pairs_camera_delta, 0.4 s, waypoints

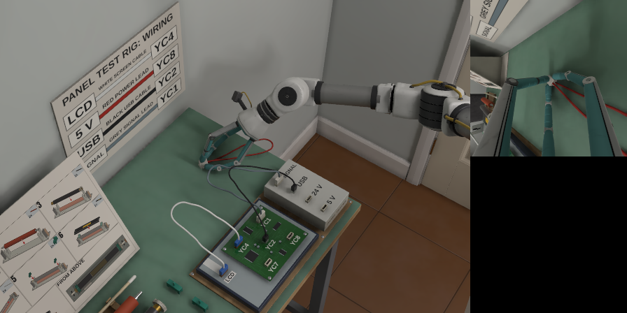R -79 9 1816, -74 55 38, 62 36 69, 12, tips 0 -4 199, 14 8 199, -14 8 199. Base. Camera 1437, 0 -63 -78

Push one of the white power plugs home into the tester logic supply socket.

position x=+0 y=+0 z=+0 grip=-12 thumb thumb_x=+0 thumb_y=+4 thumb_z=-2 index index_x=-10 index_y=-5 index_z=-3 middle middle_x=+10 middle_y=-5 middle_z=-3
